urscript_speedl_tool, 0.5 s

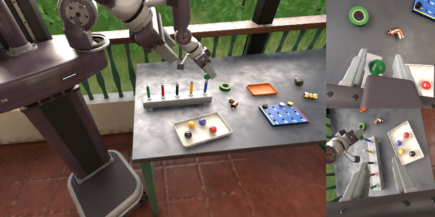R 11 207 455, 51 77 37, 10 38 -92, 41. L 197 429 694, 59 81 2, 20 -12 -97, 49. Camera 588, -3 68 73, 100 4 0

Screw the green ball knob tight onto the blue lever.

speedl(in_tool([0.000, 0.000, 0.000, 0.00, 0.00, 0.00]), a=5) # right
rq_move(143) # right
speedl(in_tool([-0.014, 0.001, 0.008, 0.27, -0.57, -0.32]), a=5) # left
rq_move(121) # left
